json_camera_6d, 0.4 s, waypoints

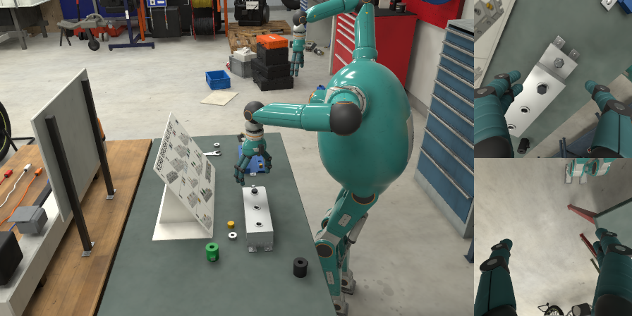R 300 -437 1922, 3 87 49, -39 46 -80, 126, tips 0 -75 146, 12 74 147, -12 74 147. L 59 59 1363, 1 87 50, 81 -29 50, 101, tips 0 60 146, 12 -58 147, -12 -57 147. Base. Camera 830, -4 -87 -49
{"right": {"position": [0.300, -0.437, 1.922], "rotation": [0.922, 0.161, -0.352, -0.386, 0.464, -0.797], "gripper": 0.126, "thumb": [0.000, -0.075, 0.146], "index": [0.012, 0.074, 0.147], "middle": [-0.012, 0.074, 0.147]}, "left": {"position": [0.059, 0.059, 1.363], "rotation": [-0.581, -0.402, 0.708, 0.814, -0.293, 0.502], "gripper": 0.101, "thumb": [0.000, 0.060, 0.146], "index": [0.012, -0.058, 0.147], "middle": [-0.012, -0.057, 0.147]}, "base": [0.000, 0.000, 0.000]}

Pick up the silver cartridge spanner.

{"right": {"position": [0.299, -0.437, 1.923], "rotation": [0.922, 0.161, -0.352, -0.386, 0.464, -0.797], "gripper": 0.126, "thumb": [0.000, -0.075, 0.146], "index": [0.012, 0.074, 0.147], "middle": [-0.012, 0.074, 0.147]}, "left": {"position": [0.041, -0.002, 1.461], "rotation": [-0.775, -0.299, 0.556, 0.632, -0.387, 0.672], "gripper": 0.072, "thumb": [0.000, 0.049, 0.146], "index": [0.012, -0.039, 0.141], "middle": [-0.012, -0.038, 0.139]}, "base": [0.000, 0.000, 0.000]}
